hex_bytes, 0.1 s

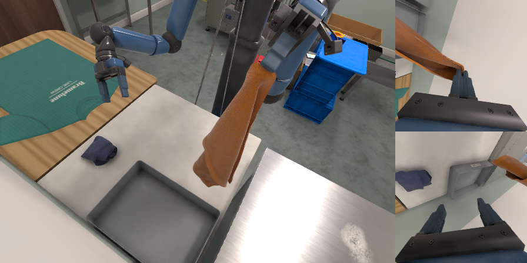R -233 534 527, 27 59 -76, 87 -48 -6, 74. L 151 205 311, -55 36 -75, 1 -90 -44, 3. Base. Camera 800, 9 80 59, 99 -11 0

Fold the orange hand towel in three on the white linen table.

8018647F679F7B875D3547777E68328406BC86BFCC800800800
